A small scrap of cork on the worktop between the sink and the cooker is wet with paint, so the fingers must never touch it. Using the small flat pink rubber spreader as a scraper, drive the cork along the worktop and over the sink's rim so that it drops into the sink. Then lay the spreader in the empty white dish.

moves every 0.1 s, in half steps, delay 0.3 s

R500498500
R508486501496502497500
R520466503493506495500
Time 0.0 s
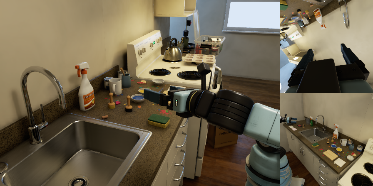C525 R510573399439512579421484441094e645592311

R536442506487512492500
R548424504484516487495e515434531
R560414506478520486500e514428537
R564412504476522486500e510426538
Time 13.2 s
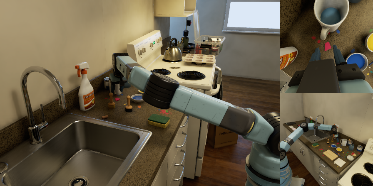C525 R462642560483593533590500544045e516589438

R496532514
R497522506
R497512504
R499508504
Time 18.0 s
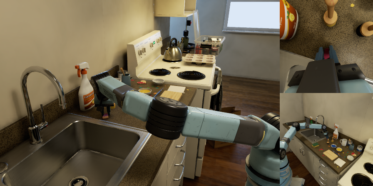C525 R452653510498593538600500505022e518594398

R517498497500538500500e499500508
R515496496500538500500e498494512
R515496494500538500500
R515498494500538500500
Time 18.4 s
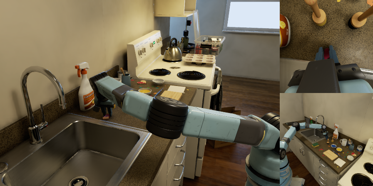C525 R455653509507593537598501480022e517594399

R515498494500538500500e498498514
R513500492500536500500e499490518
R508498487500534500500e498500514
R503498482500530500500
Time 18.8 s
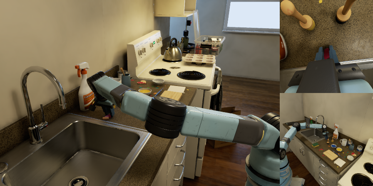C525 R458653508517593534589501454022e517594401

R500498486500524500500
R500498490500516500500
R501498494500508500500
R501498496500504500500
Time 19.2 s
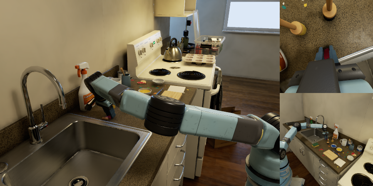C525 R459653506524593529576501435022e516595403

hold
hold
hold
R496498499
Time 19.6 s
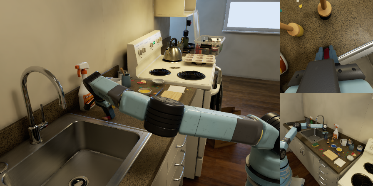C525 R459653505525593528573501432022e516596403

R490496498
R491494494
R494492489
R494492487
R492492485
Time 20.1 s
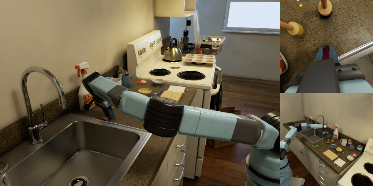C525 R458653505525593528573501432022e515596404

R491494478
R490496472
R487498468
R485498465
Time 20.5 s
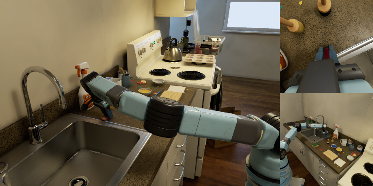C525 R456652502525593528573501432022e516596402

R489498470
R492498476
R494498485
R495498491
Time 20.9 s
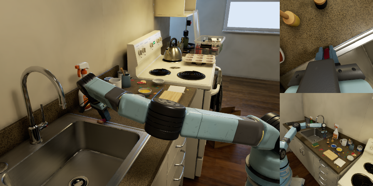C525 R453652495525593528573501432022e516597399

hold
hold
hold
hold
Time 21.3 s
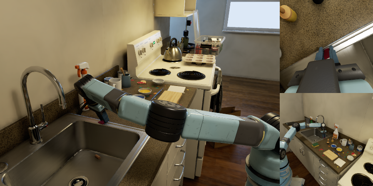C525 R452652492525593528573501432022e517597398

R502472500
R502448502497498504500
R503428509494492513500
R506424515490486523500
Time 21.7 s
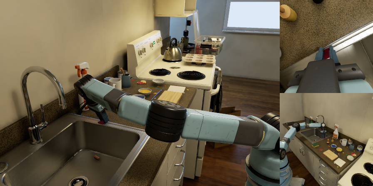C525 R452652492525593528573501432022e517596398

R507416519491482531500
R508416524493480533500
R513424532495478532500
R521436544497478530500
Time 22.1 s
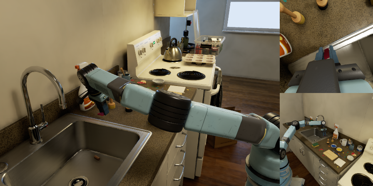C525 R453637495512596525578506437022e522582399

R533460562501478531500
R542478578503476531500
R548492589507476530500
R553494596510478526500
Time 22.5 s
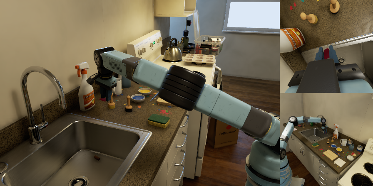C525 R456623503486597521583523450022e531564402

R556494594514480516500
R557494596515480508500
R558496594514482500500
R561498597515484494500
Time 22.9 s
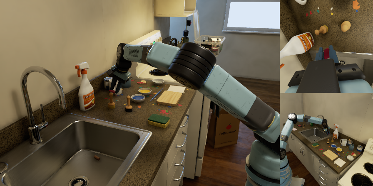C525 R467621522463590522584542466022e538552413

R560496595516482490500
R562496593514482488500
R562498595514484490500
R562498595514484490500
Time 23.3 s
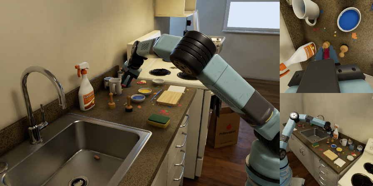C525 R479621543461588526588545482022e539549426

R562496595514484488500
R562496593512484488500
R562496595512484488500
R562496595512484488500
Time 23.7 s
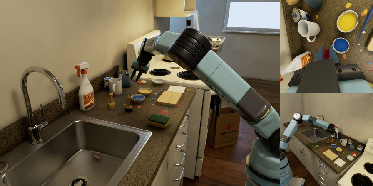C525 R492621563464588530592538498022e540550441

R562498595510482485500
R564498595511482484500
R564498593509484481500
R562496591509484483500
